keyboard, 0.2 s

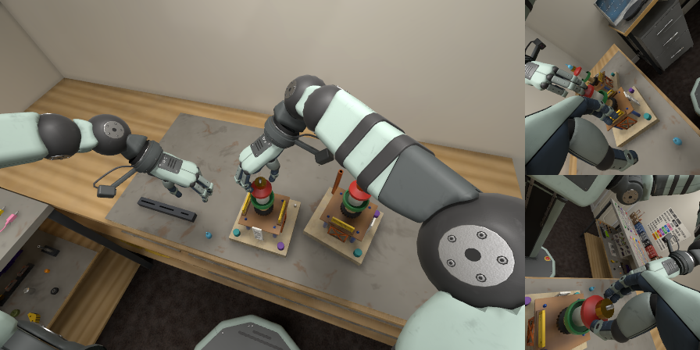R -35 440 275, 0 100 0, -94 0 -34, 37, tips 13 14 105, 20 64 105, 6 64 106, -8 34 55. L -192 471 267, 0 100 0, -99 0 12, 51, tips 13 -8 105, 20 -71 106, 5 -71 105, -8 -34 56. Base. Camera 675, -6 83 55, 100 7 0

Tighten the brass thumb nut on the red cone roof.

R> s1 q11 L> x1
